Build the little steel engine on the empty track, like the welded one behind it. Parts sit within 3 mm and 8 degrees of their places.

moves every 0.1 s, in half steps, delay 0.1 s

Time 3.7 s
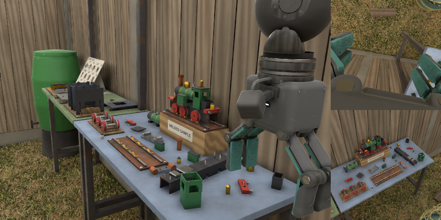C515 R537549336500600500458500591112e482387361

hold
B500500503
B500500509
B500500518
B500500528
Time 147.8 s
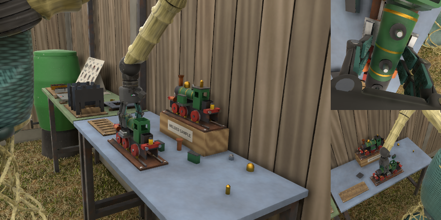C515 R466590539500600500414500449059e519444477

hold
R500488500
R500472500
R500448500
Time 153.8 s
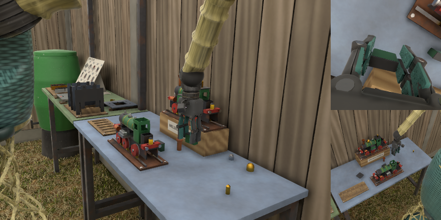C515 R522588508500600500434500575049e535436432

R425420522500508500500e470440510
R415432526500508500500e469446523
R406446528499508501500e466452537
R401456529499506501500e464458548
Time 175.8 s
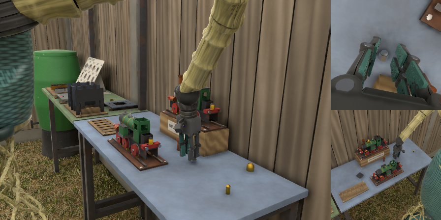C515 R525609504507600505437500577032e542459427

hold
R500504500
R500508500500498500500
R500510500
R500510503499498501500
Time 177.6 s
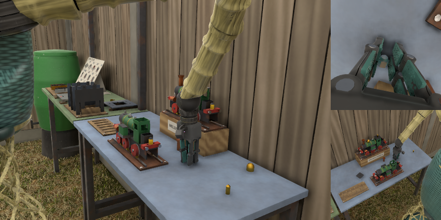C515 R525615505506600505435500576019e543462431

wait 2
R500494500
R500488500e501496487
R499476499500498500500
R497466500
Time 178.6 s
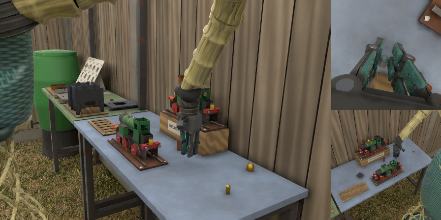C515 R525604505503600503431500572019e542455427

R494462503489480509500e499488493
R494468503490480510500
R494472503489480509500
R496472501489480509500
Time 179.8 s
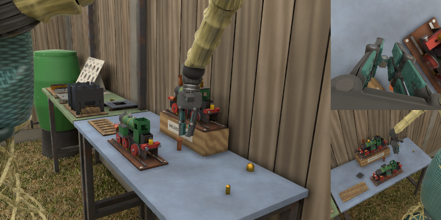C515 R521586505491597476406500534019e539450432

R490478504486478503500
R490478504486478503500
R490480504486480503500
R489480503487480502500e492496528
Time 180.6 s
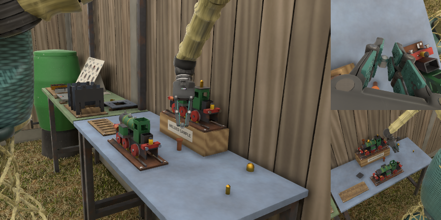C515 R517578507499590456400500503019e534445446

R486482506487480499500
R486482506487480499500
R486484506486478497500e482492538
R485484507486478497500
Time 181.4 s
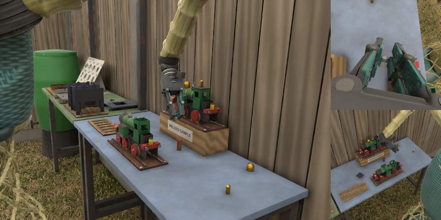C515 R511571509518579441404501472019e525440463

R482490507487480496500e478496540
R482490507487478496500e476496538
R480490509487478493500e472494543
R480490509487480493500
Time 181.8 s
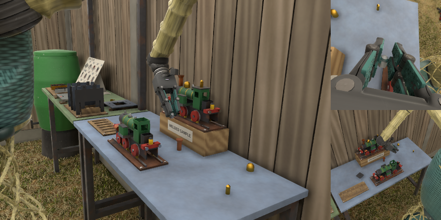C515 R508568511530572438410500457019e520439472

R480490509487480493500
R480494509489480492500
R479494507490480493500
R479494507490480493500
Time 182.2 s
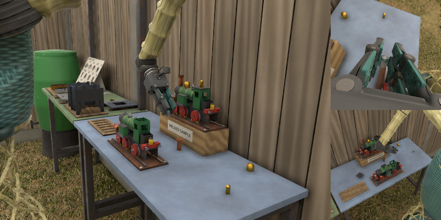C515 R504567513542565437416501445019e514438479

R479496510489480492500e469500540
R479496510489480492500e468506541
R479498510490478490500
R480498509490478490500
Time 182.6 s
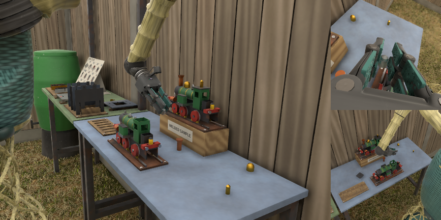C515 R499566515557557440427500432019e505437490

R479496510491480489500
R479498510493480490500
R479498510493480490500e464504534
R480498509491480489500e464506534
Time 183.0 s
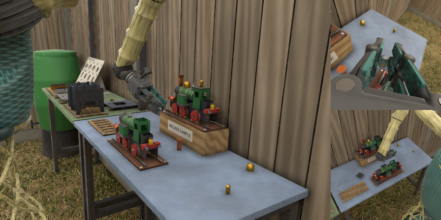C515 R495565517570548447439501421019e497437499

R480498509491478489500e458504537
R479498510493478487500e458504537
R479500510494480489500
R479500510494480489500
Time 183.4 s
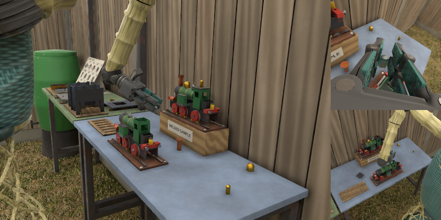C515 R490565519581539456452501412019e488439507

R479498510494480489500
R479498510496480487500
R479500510496480487500
R480500509496480487500e459512527
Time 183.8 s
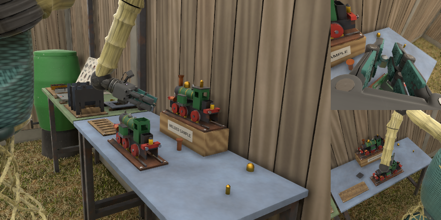C515 R486565521590529468466501406019e477440514

R487500507
R496500501500496497500
hold
hold
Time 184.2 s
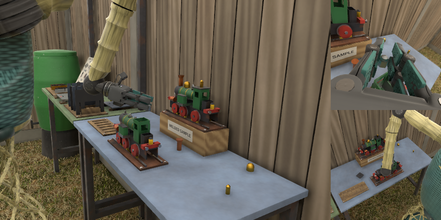C515 R484565522594525475473501404019e474441516

R489500506499492496500
R479502510497482489500
R472502512497478486500
R469502514497480486500e451520530
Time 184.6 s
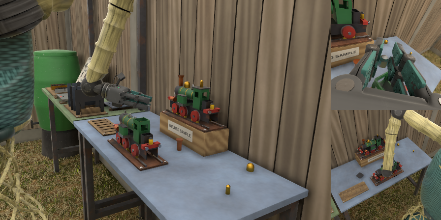C515 R481565524597519483482501402019e466443521

R469504514498482487500e454522527
R466508514500482489500e454526527
R465510516500484489500e473534521
R466512514500488492500e502544513
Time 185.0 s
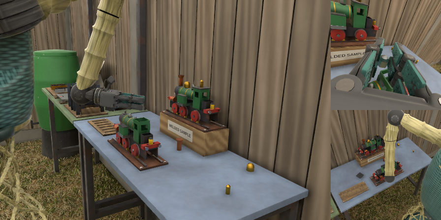C515 R474566527599510496496501400019e458449526

R475520512500492494500e507542510
R485522507500494497500
R492518503
R494514500
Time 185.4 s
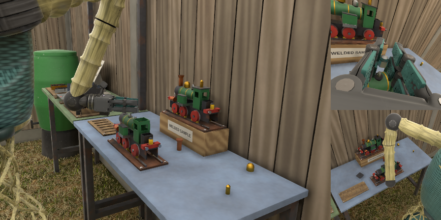C515 R470570529600507501501501400019e458455528

hold
hold
hold
hold
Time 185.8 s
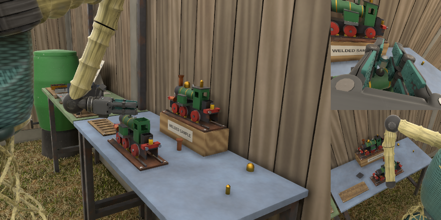C515 R469572529600507502502501400019e457457529

hold
R500504500500502497500
R500508500501504496500
R499510501
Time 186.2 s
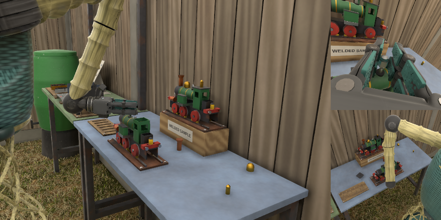C515 R469573529600506501501501400019e456458529

R499510499
R500510497
R500510500e508512500
R500510500e508512500
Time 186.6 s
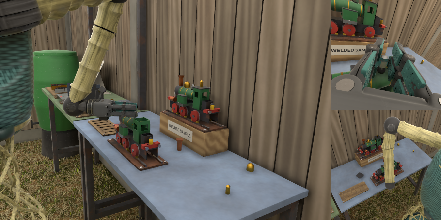C515 R469575529600505500500501400019e457461530

R500512500
R499510501
R499508501
R500506500
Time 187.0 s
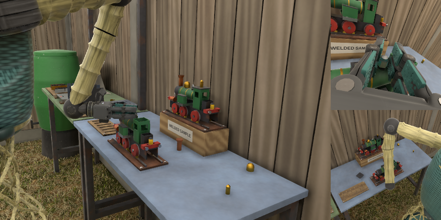C515 R469577529600505500500501400019e457463530

hold
hold
R500500500
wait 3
R500500500500500500513
hold
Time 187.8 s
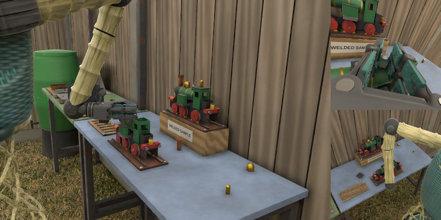C515 R469577529600505500500501400019e457463530

hold
hold
hold
hold
R500500500500500500484
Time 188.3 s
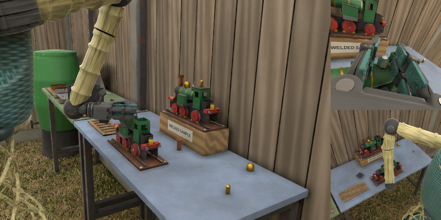C515 R469577529600505500500501400032e457463530

hold
hold
hold
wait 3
R500500500500504500500
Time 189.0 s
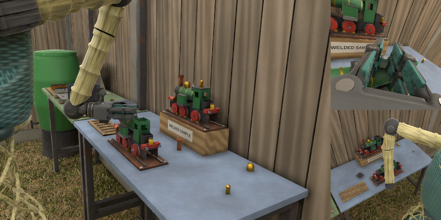C515 R469577529600505500500501400020e457463530

R500500500500510500500
R500500500500514500500
R499500501500516500500
R499498501500512500500
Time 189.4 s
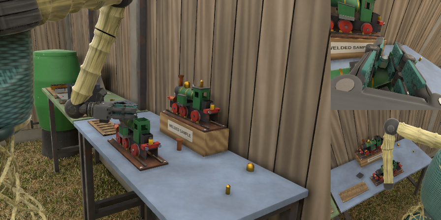C515 R469577529600505492492501400020e458464530

hold
hold
R500500500
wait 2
R500500500500500500512
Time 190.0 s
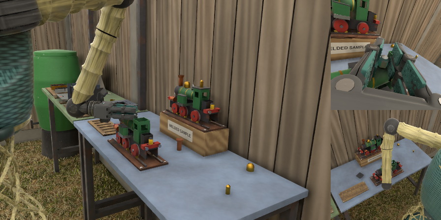C515 R469577530599505488488501401020e458464530

hold
hold
hold
hold
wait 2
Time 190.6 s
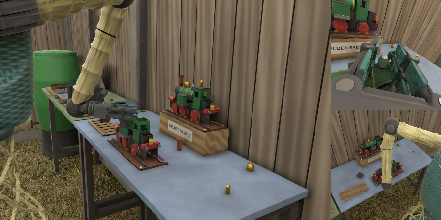C515 R469577530599505488488501401032e458464530

hold
R500486500e507490496
R500470500e511474491
R504450499e510452487
R510438496500502503500e514436480
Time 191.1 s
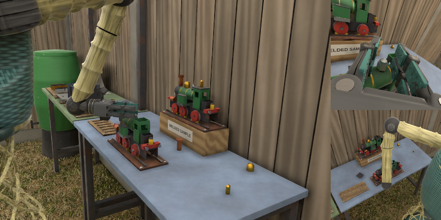C515 R469573530599505489489501401032e460459528

R528442491500502506500e531434471
R549460481502504510500e546442464
R576482474503508517500e570448451
R590500471504512524500e591458438
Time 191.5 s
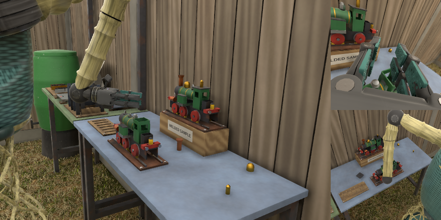C515 R477563527598511486486501401032e470445520

R590514468506514528500
R585520471507514532505e566452439
R579526474507514535500e564454434
R575526475509514537500e584470420
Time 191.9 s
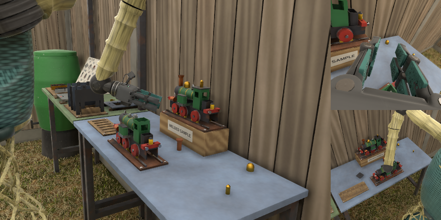C515 R496566520592533478476502403037e487436506

R576528474510514535500e601482406
R579528471512514534507e598488400
R578530472513514532500e595494394
R575528475514514534500e591502390
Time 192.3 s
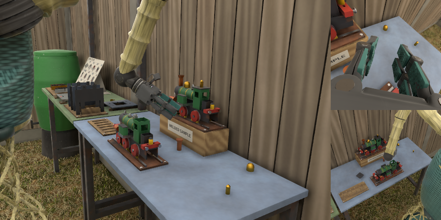C515 R513573514577557472465501406044e508434485

R575528475514514534500e585504385
R578528472516514532500e578510383
R578528472516514532500e571516382
R576526474516514532500e564522383
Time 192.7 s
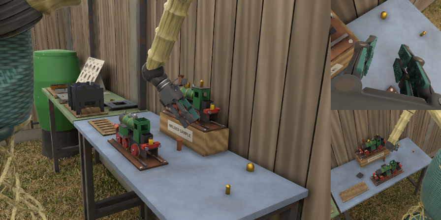C515 R529579509557577472454501411044e525436460

R575528475517516531500e558528383
R575528475519516530500e553534384
R576528474521514529500e546540385
R576528474521514529500e540544388
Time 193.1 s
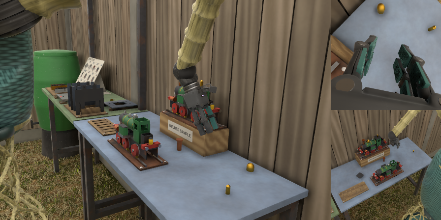C515 R546585503534591477444500417044e537443435

R578528475521514527500e534552394
R578528475521514527500e529558399
R582536471523514525500e525568406
R586542472521514521500e519570423
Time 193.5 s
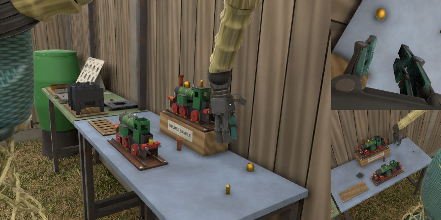C515 R563592498512599490435500424044e543456414

R579550474516510515500e514566449
R565548480510504510500
R538540487504502504500
R516528496
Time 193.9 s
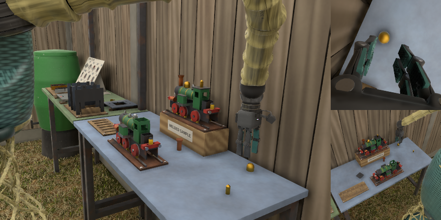C515 R579602492500600500431500428044e545468407

R503514500501500499500
hold
hold
hold
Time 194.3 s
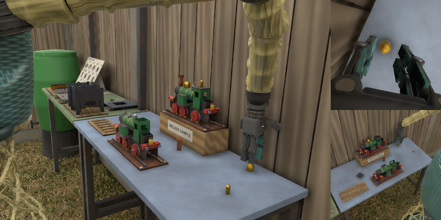C515 R580605492500600500430500428044e546469407

hold
hold
R497498503
R497498503
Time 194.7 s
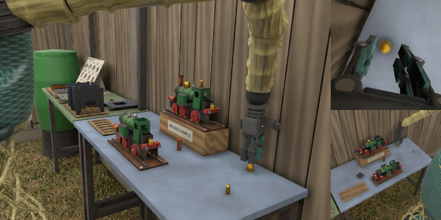C515 R580605492500600500430501428044e546469408

hold
hold
R500506500
R500516500
R500532500
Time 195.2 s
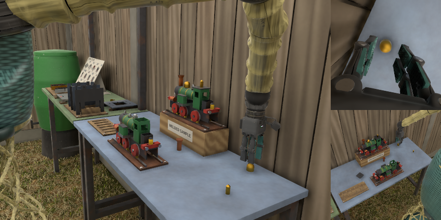C515 R580606492500600500430501428044e546470408

R500542500
R499536501e503528511
R499524501
hold
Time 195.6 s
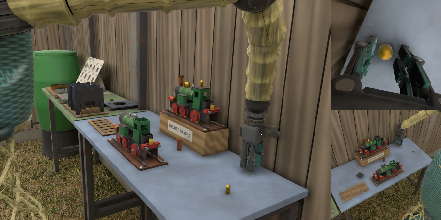C515 R580614492500600500430500428044e546475411

hold
R499498501500500500470
hold
hold
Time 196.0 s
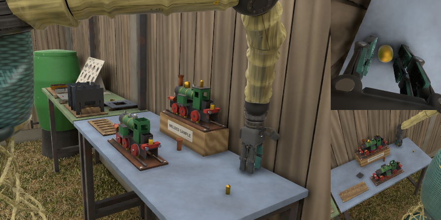C515 R580615492500600500430500428032e546475411

R499500499
hold
hold
R499488501
R499472501
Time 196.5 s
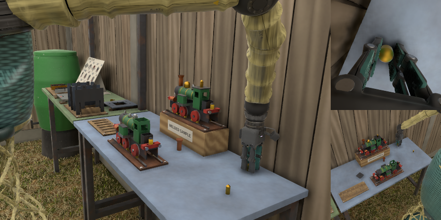C515 R580615492500600500430500428024e546475411

R500446500
R497424500
R490418504e494456472
R479424510e494462475
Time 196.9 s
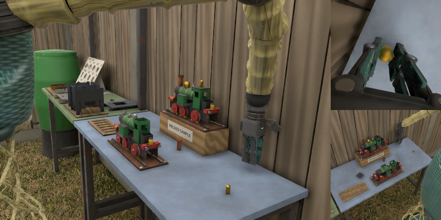C515 R580602492500600501430501428024e545466406

R455436520e494464489
R431446530
R413456538
R404462541e492460520
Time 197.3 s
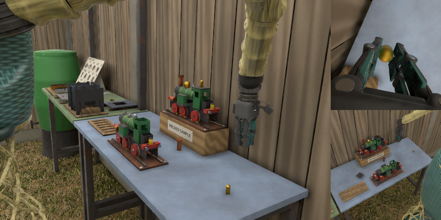C515 R569589497501600501430501428024e544457406

R401470541e493470527
R401474541e493474533
R400476542e490468541
R400478542e491472544
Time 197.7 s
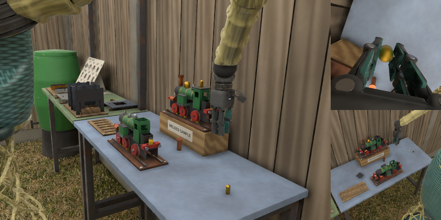C515 R548583506501600500430501428024e542450413

R399476541e489474548
R399476541e488474550
R400476542e485474555
R400478542e484476560
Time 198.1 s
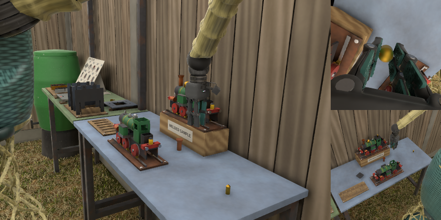C515 R526578515501600500430501428024e539444424

R400478542e481476562
R400478542e479476564
R401476541e475478565
R401476541e474478567
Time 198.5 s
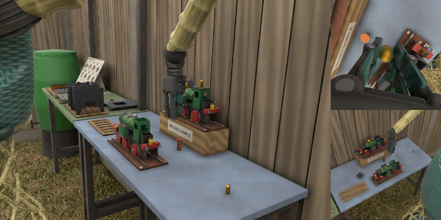C515 R504574524501600500430501428024e534438439

R399478541e471480570
R399480541e468482572
R399484541e464486574
R403490542e463492575
